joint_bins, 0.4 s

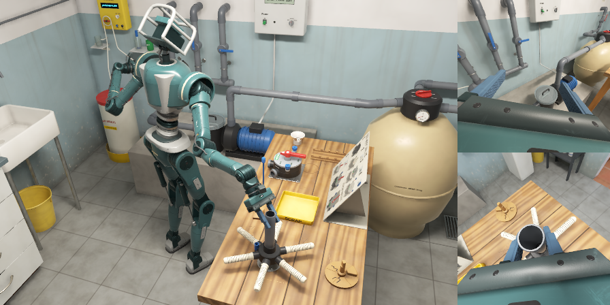R joints -46 43 102 52 -139 56 -3, -137 -897 1012, -1 -70 -71, -100 1 0, 39. L joints -45 17 84 119 117 -67 109, 213 537 1143, 97 -11 -20, -16 -94 -28, 110. Torso joints 493. Base. Camera -939 -1648 2058, 53 65 -55, 76 -65 -4

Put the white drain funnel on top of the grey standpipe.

127 125 128 134 127 131 131 210 128 128 128 128 128 128 128 255 128 128 128 128
